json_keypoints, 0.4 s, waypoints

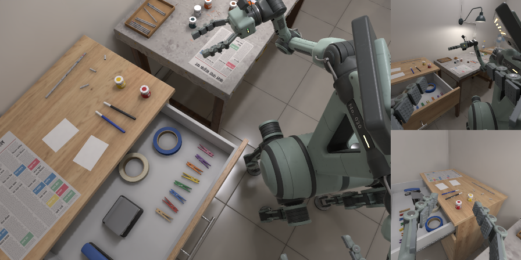R 484 -351 359, 95 21 -24, 17 -97 -17, 76. L 378 252 447, 8 -99 -7, -96 -10 25, 116. Camera 612 197 1065, -7 -36 -93, -98 19 0
{"right": {"points": [370.3, -375.8, 387.8, 475.8, -304.1, 367.0, 492.2, -397.3, 350.7]}, "left": {"points": [368.7, 371.8, 455.1, 312.9, 245.9, 463.5, 444.0, 259.1, 429.8]}}

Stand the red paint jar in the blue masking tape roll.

{"right": {"points": [518.5, -316.6, 333.8, 619.2, -283.7, 264.2, 609.6, -364.9, 260.1]}, "left": {"points": [368.9, 371.8, 455.1, 313.0, 246.0, 463.6, 444.1, 259.0, 429.9]}}
